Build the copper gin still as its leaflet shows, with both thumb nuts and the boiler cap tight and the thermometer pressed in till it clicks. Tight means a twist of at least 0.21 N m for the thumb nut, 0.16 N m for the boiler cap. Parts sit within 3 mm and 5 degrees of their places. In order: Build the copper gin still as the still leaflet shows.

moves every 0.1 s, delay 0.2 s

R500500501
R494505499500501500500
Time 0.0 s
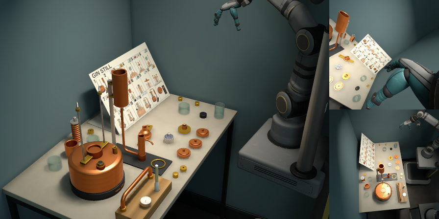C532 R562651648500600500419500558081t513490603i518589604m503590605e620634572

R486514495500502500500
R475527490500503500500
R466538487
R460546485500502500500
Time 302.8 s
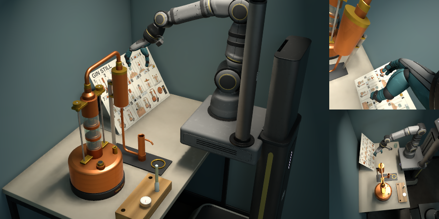C532 R474689641500600501401500510058t513504605i518574605m503575605e568620610

R514556544500495500500
R512559538500493500500
R510560531500491500500
R506553522500491500500
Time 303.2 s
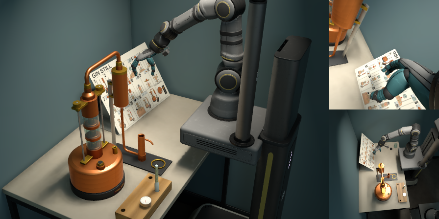C532 R480706656500600500400500506058t513504605i518574605m503575605e556621615

R503543513500492501500
R501527506
R500513502500497501500
R500504500
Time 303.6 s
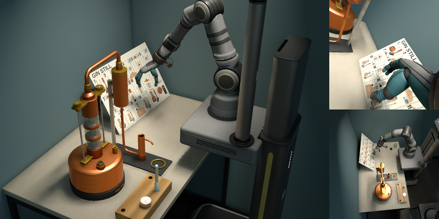C532 R483727666501600499400501496058t513504605i518574605m503575605e540626623

hold
hold
hold
hold
B497501500
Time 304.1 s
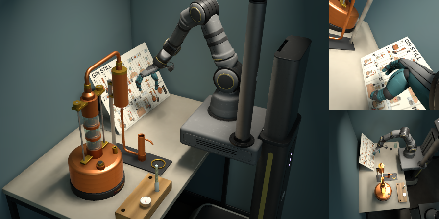C532 R483730666500600499400500493058t513504605i518574605m503575605e537627625

B487504500
B473509500
B460513500
B450516501
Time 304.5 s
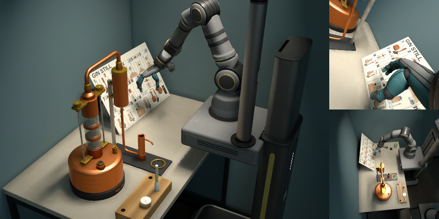C532 R485731664500600499400500493058t513504605i518574605m503575605e539627623

B444518501
B442518501
B445518500
B451516500
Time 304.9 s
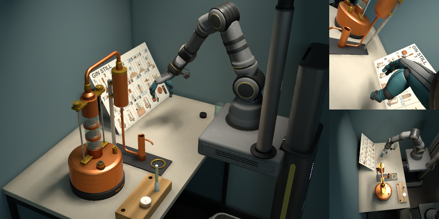C532 R499730649500600499400500493058t513504605i518574605m503575605e553627608

B460513500
B472509500
B486504500
hold
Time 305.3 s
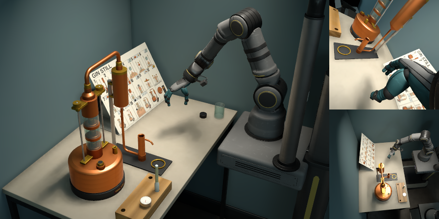C532 R516730632500600499400500493058t513504605i518574605m503575605e568627592

hold
hold
hold
hold
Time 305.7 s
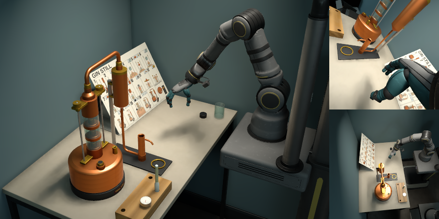C532 R517730631500600499400500493058t513504605i518574605m503575605e571627590

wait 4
R500500500
hold
hold
R505506509500504500500
R512512519500508500500
R521520532500513500500
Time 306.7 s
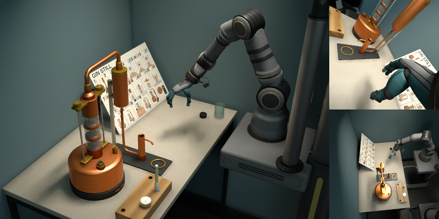C532 R517730631500600499400500493058t513504605i518574605m503575605e571627590

R527526541500516500500
R529531549500520500500
R530534552500522500500
R530535553500523500500
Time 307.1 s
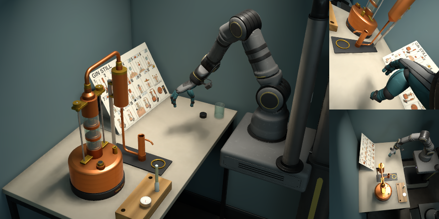C532 R521734637500600499400500503058t513504605i518574605m503575605e568630594

R532535553501523500500
R533534552501523500500
R534534550501523500500
R533535546501522500500
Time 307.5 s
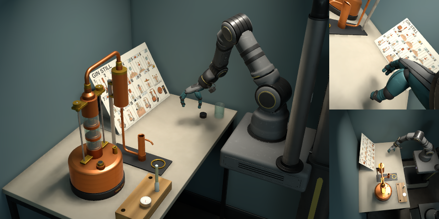C532 R532747656500600498405500530058t513504605i518574605m503575605e564638605

R529535540501519500500
R521531529501514500500
R513524519500509500500
R506516510500505500500
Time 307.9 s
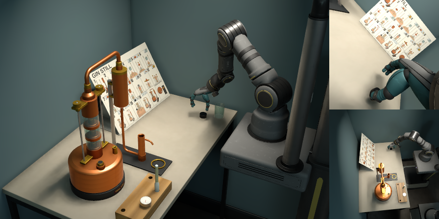C532 R544759671499600499415500552058t513504605i518574605m503575605e562648616

R502509505
R501505501
R500502500501501500500
hold
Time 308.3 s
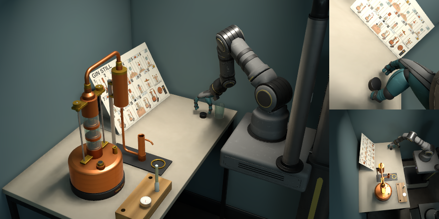C532 R547765676499600499419500559058t513504605i518574605m503575605e562654620

hold
hold
hold
R499510500t500506500i500495500m500494500
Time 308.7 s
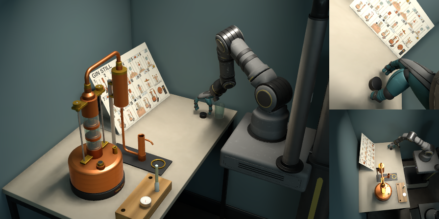C532 R547766676499600499420500560058t513504605i518574605m503575605e562654620

R499519500t500511500i500489500m500489500
R499520500t500512500i500488500m500488500
Rt500511500i500488500m500488500
R500504500t500510500i500488500m500488500
Rt500509500i500494500m500494500
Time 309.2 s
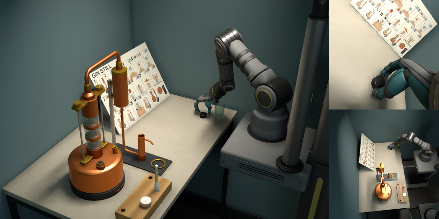C532 R547770676499600499420500560044t513511605i518567606m503568606e561658622

Rt500500499i500498499m500499499
Rt501505499i500497499m500499499
Rt501509497i499494498m500497498
Rt501511498
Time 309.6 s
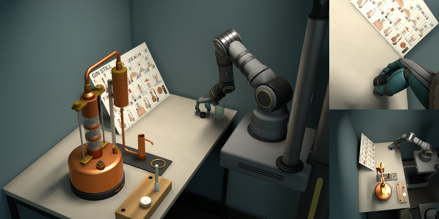C532 R547771676499600499420500560029t513517605i518559606m503559606e561659622

Rt501512498i499492499m500495499
Ri500492498
Rt500511498
Rt500507499i500495499m500497499
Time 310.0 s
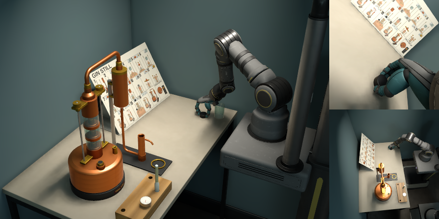C532 R547772676499600499420500560028t513518604i517558605m503559605e561659622

hold
Rt500508499
R500493500m501497499
R500483500
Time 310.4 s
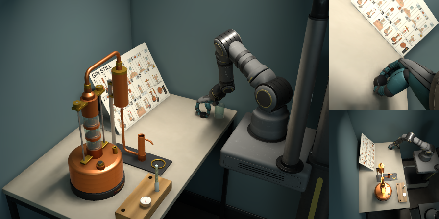C532 R547772676499600499420500560028t513517605i518558605m503558606e561659622

R497474497500499500500
R491470491500497500500
R482470480500495500500
R471471468499492500500t500509498i500494499m500495499
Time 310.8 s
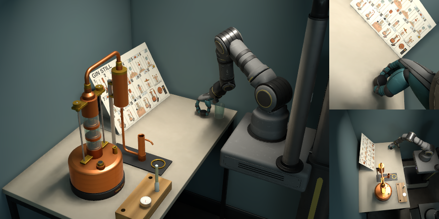C532 R547769676499600500420500560028t513517605i518558606m504558605e561655621

R462473458499489500500
R457474452499488500500t500510498
R455475449500487500500t500511498
R455476447500486500500t501512497i499493498m500494498
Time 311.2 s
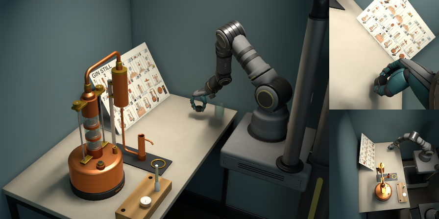C532 R539758667499600499415500553027t513518605i518556605m504558606e561646613

R456477445500485500500
R458478443499484500500
R460479441499482500500t500512498
R463480440500481500500
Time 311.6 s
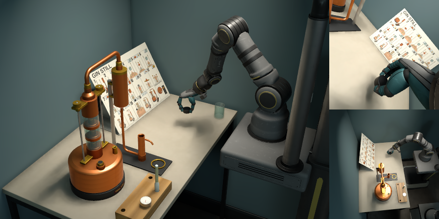C532 R525751653499600500409500542027t513518604i518556605m503558606e561638602

R465481438500480500500
R467482437500479500500
R469482436499477500500
R471482435499476500500t501511498i500495499m501495499
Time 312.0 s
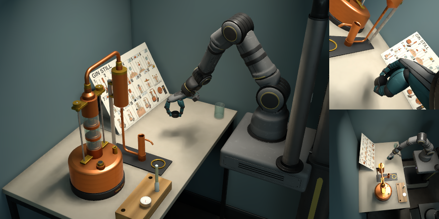C532 R512744633500600500403500522027t513518604i518556605m503558606e563632592

R473483434499476500500t500510498
R474484433500476500500t500509498i500496499m500496499
R474484433500476500500
R473484434500476500500
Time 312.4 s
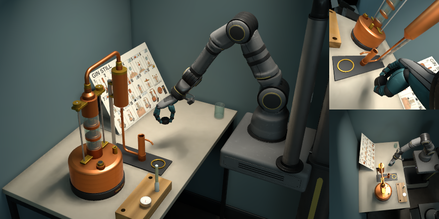C532 R501738612500600499400500497027t513518605i518556605m503558606e565629586

R471485435499478500500
R469486435499479500500
R465488437499482500500
R462489439500485500500e481511478
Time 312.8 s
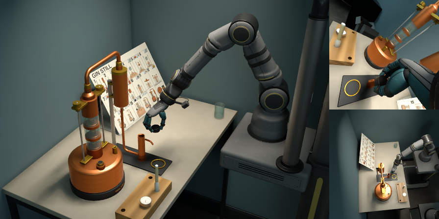C532 R491732587500600500406500467027t512518604i518556605m503558606e565628580

R457491442500489500500e477515476
R453492446e474520474
R447495451499499501500e471526473
R442498458500505501500t501511498i499495498m501495498
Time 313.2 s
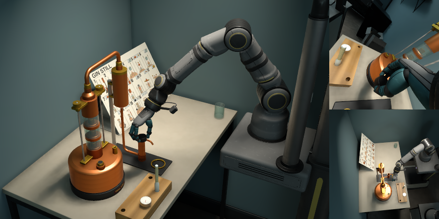C532 R478729567501600500413501450027t512518604i518556605m503558606e559632574

R439502463500508501500t501512498i499494498m501494498
R439505467500508501500
R448507474
R462509481499500501500
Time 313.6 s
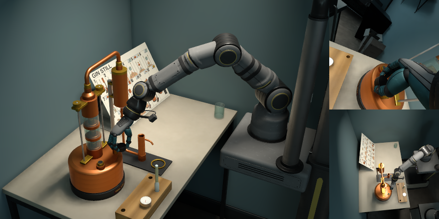C532 R460728552502600500413501452027t513518604i518556605m504558606e549642564

R476508490499497501500
R487506496499496501500
R494504500
R498501500500498501500
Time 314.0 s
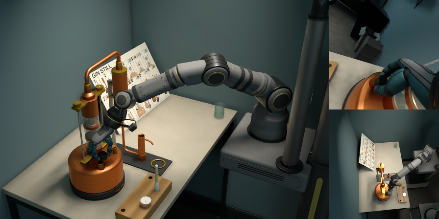C532 R445730544502600499411501453027t513518605i518556605m504558606e540655560

hold
R500499501
hold
hold
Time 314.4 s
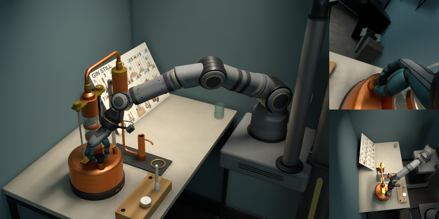C532 R444732544501600499413500451027t513518605i518556605m504558606e538658560

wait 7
R501500501
R502502501
R502505501
R501508501
R501510501
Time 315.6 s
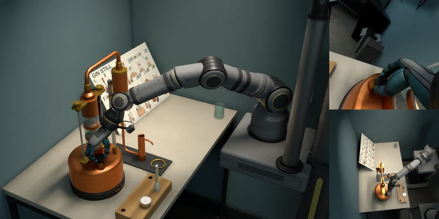C532 R444732544501600499413500451027t513518605i518556605m504558606e539657560

R500509500500504500500
R501507500500523500500
R501504500500542500500
R501500501500540501500
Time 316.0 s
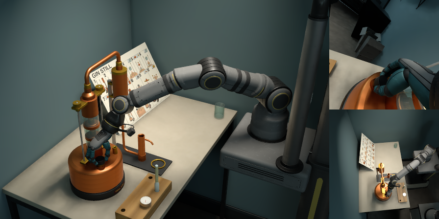C532 R444735544501600499412500452027t513518605i518556605m504558606e538658560

R501499502500525501500
R501500502
R501500502
hold
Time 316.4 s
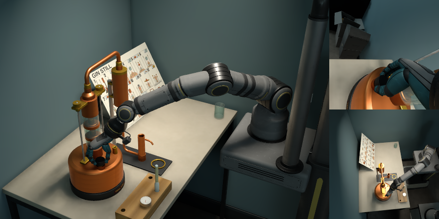C532 R444735544500600499401500489027t512519604i518557605m504559606e542658550

hold
R499499503504493500500t501506499i500497499m500496499
R498498504508486501500t500501500i500500501m500499500
R497498503510481502500t500499500i500501500m500501500
R497499502511479503500t499499500i500502500m500502500
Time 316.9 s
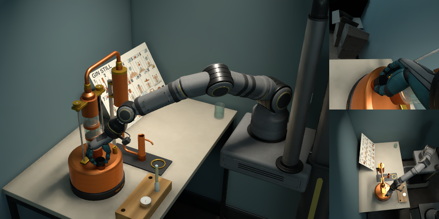C532 R444735544500600500401500489027t512518605i518557605m504559606e542658549

R497500500512478504500t498499500i500502500m500503500e497501505
R497500499512478505500t497499500i500503500m500504500
R497500498511478506500t497494499i500509500m500509500
R498500498510478506500t497488499i500514500m500513500
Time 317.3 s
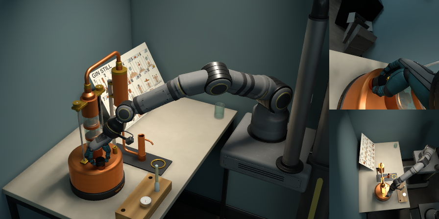C532 R443735544497599510405500470032t515515605i518558605m504560606e541658551

R499501497510478507500t497487499i500514500m500512500
R501500494509479507500t499491499
R504500482507485505500t501498500m500503499
R504500470t501502500
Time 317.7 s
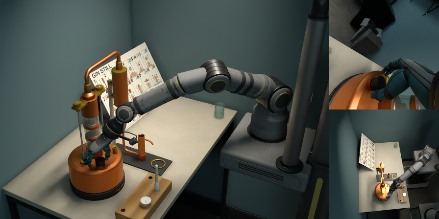C532 R442736544485597522417500445056t512504604i518571606m504573606e540657554

R491499468
R477500477
R468500498t500502500
R467500518t498504501
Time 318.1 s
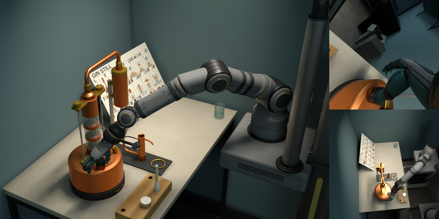C532 R442736536478594525424500434061t513501604i518575605m504575605e541658552

R481501535t494505501
R499501540t492501500
R521501529t492495499
R535501508t497490499
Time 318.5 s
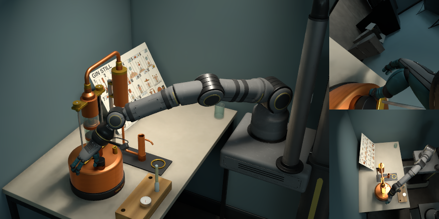C532 R432736537479594525424500435053t518509605i518575605m504576605e536670554

R534500483t499492499
R522500467t502494500e514487479
R500500466t504498500e503513476
R480499474t506502501
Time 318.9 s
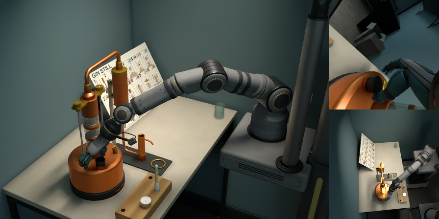C532 R440736543478594525424500434061t507502604i518575605m504576605e539658557

R467500495t504505501
R466500517t501507501
R480501534500499501500t495509501
R498502542t493505500
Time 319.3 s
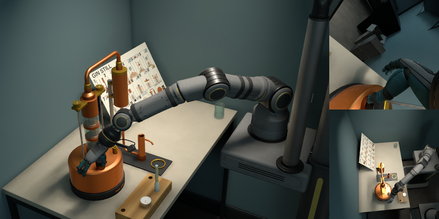C532 R437736533479594525424500435067t518495604i518575605m504576605e539665551

R520502530t490496499
R535502511t492487499
R535501483t496487499
R523500466t500490499
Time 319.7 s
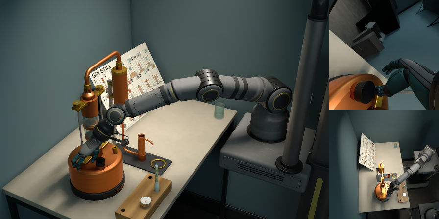C532 R433736542478594525424500435047t514516605i518575605m504576605e536665556

R500500465t504495500
R479499474t506500500
R467500496t504504501
R466500517t500506501
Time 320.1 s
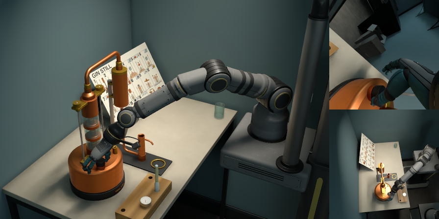C532 R442737537478594525425500434066t509496603i518575605m504576605e541658553

R480501535t494508501
R498502542t490505500
R520502531t490496499e508466509
R535503510t492487499
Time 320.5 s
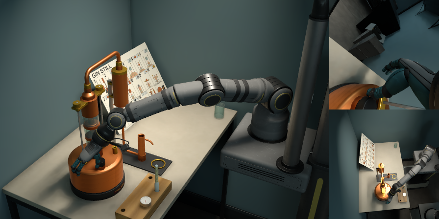C532 R433736536478594525424500435055t522508605i518575605m504576605e536670554

R533501483t497488499
R522500467t500491500
R499499466t503496500
R479499474t505501501
